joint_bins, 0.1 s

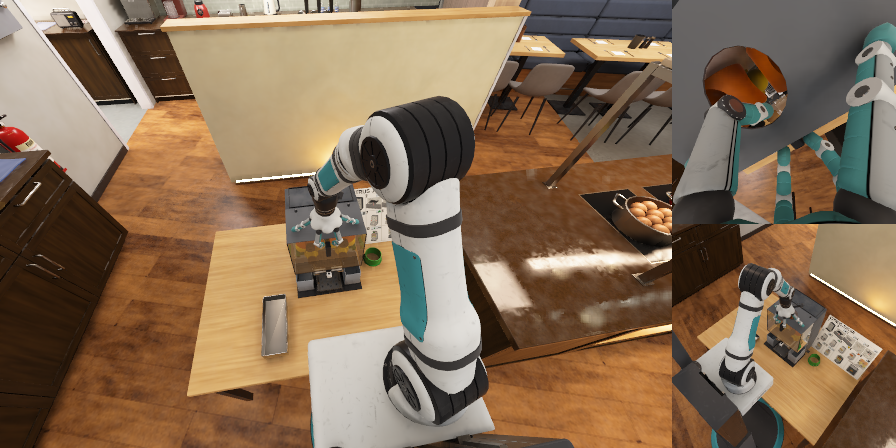R joints -16 26 116 -3 36 -161, 528 130 398, 6 -2 -100, -100 0 -6, 52, tips 0 -34 146, 111 -36 131, 20 27 147, -20 27 147, -112 -36 130. Torso joints 893. Base. Head -9 52. Camera 17 177 1112, 61 -9 -78, -15 -99 0

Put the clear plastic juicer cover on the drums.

128 126 128 128 130 128 108 128 125 128 128 128 128 130 131 128 126 130 128 128 128 128 128 128 128 128 128 128
